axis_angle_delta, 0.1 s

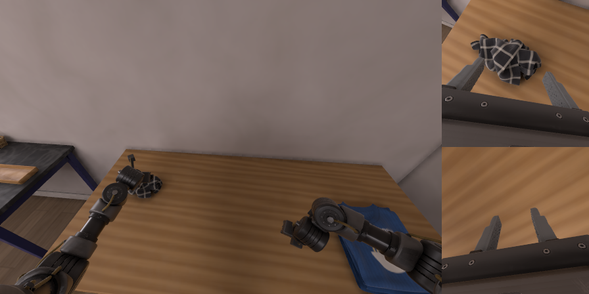R 452 -238 931, 38 -5 -93, -31 -95 -8, 51. L 614 469 984, 58 34 -74, 29 -93 -21, 100. Base. Head 7 41. Camera 133 11 1649, 75 9 -66, 12 -99 0

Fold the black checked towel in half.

right position: 0.0 0.0 0.0
left position: -0.8 -0.3 -2.0; rotation: -0.47 0.72 0.51 7.8
base: 0.0 0.0 0.0
